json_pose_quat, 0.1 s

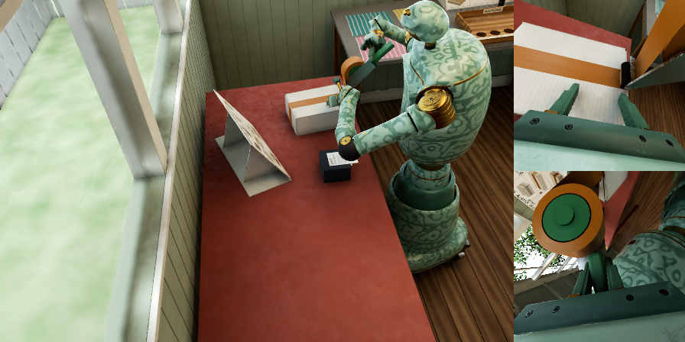R 258 -254 256, 13 93 -34, -61 -20 -77, 23. L 410 -155 120, 23 -73 -64, -95 -31 0, 72. Base. Camera 398 1533 1353, 18 -70 -70, -98 -14 -11
{"right": {"position": [0.258, -0.254, 0.256], "rotation": [0.558, -0.762, 0.299, 0.136], "gripper": 0.023}, "left": {"position": [0.410, -0.155, 0.120], "rotation": [0.252, 0.732, -0.533, 0.342], "gripper": 0.072}, "base": [0.000, 0.000, 0.000]}

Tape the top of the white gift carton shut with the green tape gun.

{"right": {"position": [0.261, -0.253, 0.259], "rotation": [0.553, -0.762, 0.304, 0.143], "gripper": 0.012}, "left": {"position": [0.410, -0.154, 0.113], "rotation": [0.251, 0.736, -0.532, 0.335]}}
